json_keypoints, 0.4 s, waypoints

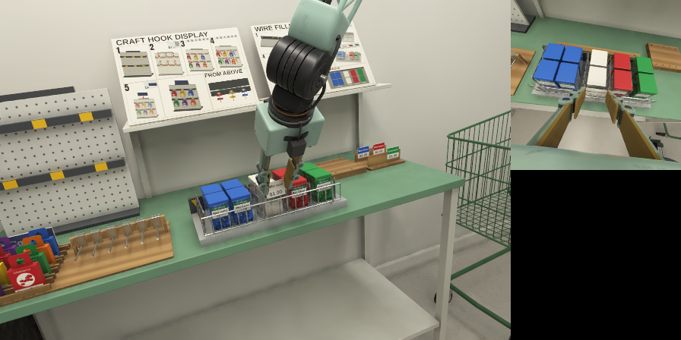R 521 728 138, 57 -2 -82, -1 -100 2, 53. Base. Camera -180 981 425, 91 -26 -32, -31 -94 -12
{"arm": {"points": [451.6, 730.7, 235.8, 521.1, 764.4, 136.9, 520.1, 691.6, 138.3]}, "base": [0.0, 0.0, 0.000]}

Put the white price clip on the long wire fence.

{"arm": {"points": [453.6, 728.0, 214.8, 522.4, 760.0, 116.4, 522.6, 695.8, 116.6]}, "base": [0.1, 0.1, 0.000]}
